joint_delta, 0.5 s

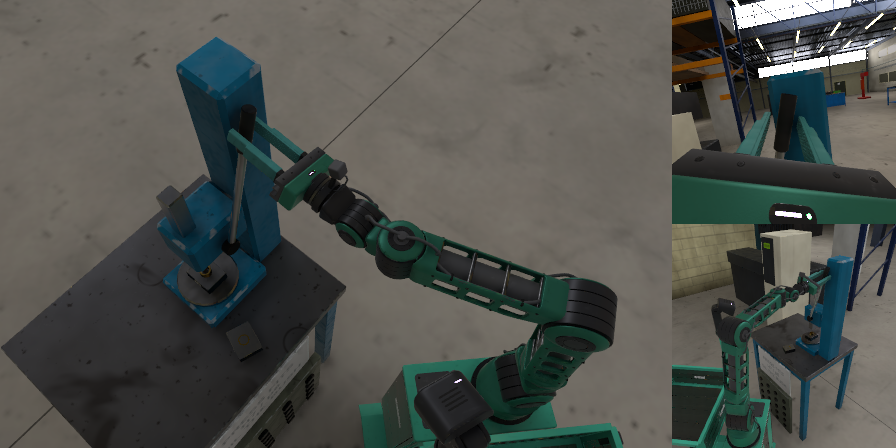R joints -88 4 -23 90 19 -13 20, 664 560 633, 68 71 16, 72 -63 -30, 50. Camera 66 482 1382, 46 -8 -88, -10 -99 4

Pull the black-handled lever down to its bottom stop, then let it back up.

R501500501498499504495450
